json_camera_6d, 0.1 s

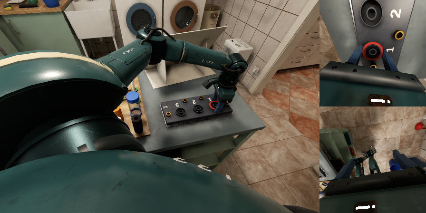R 444 252 77, 2 65 76, 31 72 -63, 110. L 261 -9 627, -1 65 76, 4 -76 65, 57. Base. Head 50 49. Camera 517, 0 -65 -76
{"right": {"position": [0.444, 0.252, 0.077], "rotation": [0.952, -0.242, 0.190, 0.307, 0.717, -0.626], "gripper": 0.110}, "left": {"position": [0.261, -0.009, 0.627], "rotation": [-0.999, -0.034, 0.020, 0.039, -0.755, 0.654], "gripper": 0.057}, "base": [0.000, 0.000, 0.000], "head": [0.865, 0.859]}

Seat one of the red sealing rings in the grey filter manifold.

{"right": {"position": [0.444, 0.252, 0.077], "rotation": [0.952, -0.242, 0.189, 0.307, 0.717, -0.626], "gripper": 0.110}, "left": {"position": [0.260, -0.008, 0.629], "rotation": [-0.999, -0.033, 0.021, 0.039, -0.756, 0.654], "gripper": 0.054}, "base": [0.000, 0.000, 0.000], "head": [0.863, 0.859]}
